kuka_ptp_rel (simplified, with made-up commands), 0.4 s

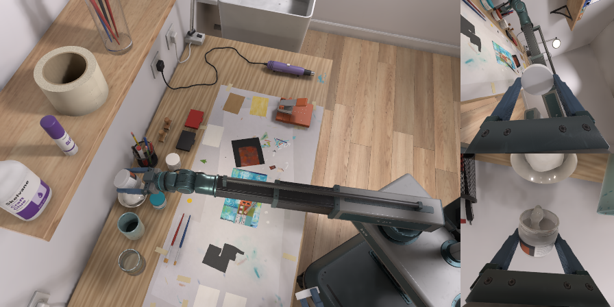R joints 38 168 168 1 -15 -1, 810 -767 152, 76 -59 -26, 62 79 1, 66. L joints -9 59 43 90 -96 165, 486 -140 216, -26 -97 0, -25 7 97, 65. Torso joints 487. Camera 741 -158 1252, -25 -41 -88, -87 50 1

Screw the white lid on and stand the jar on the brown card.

R: PTP_REL {A1 -0.02, A2 -0.4, A3 -0.4, A4 0.16, A5 2.86, A6 -0.23}
R: GRIP(56.2)
L: GRIP(55.6)
